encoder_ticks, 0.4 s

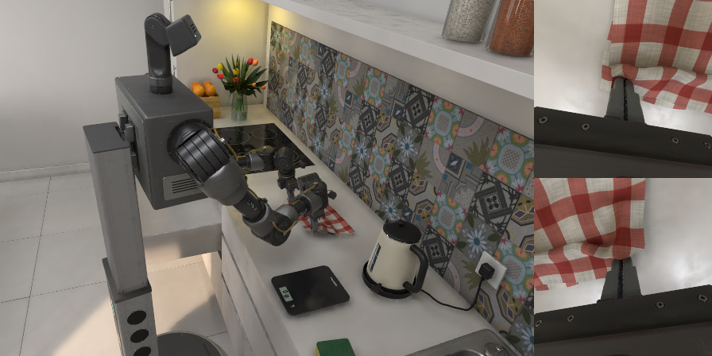R joints 32 -3 -18 70 -58 -88 82, 588 -92 394, 24 -2 -97, -11 -99 0, 3. L joints 29 -4 -12 72 -28 -88 35, 612 117 394, 23 -3 -97, -11 -99 0, 2. Torso joints 942. Base. Camera -237 -1069 1323, 45 74 -50, 87 -49 6
2416,2014,1845,2842,1386,1047,2981,3,2378,2001,1906,2872,1731,1047,2444,2,942,0,0,2048

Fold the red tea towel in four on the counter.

2416,2028,1808,2836,1412,1069,2989,0,2387,2002,1911,2824,1734,1060,2434,0,942,0,0,2048
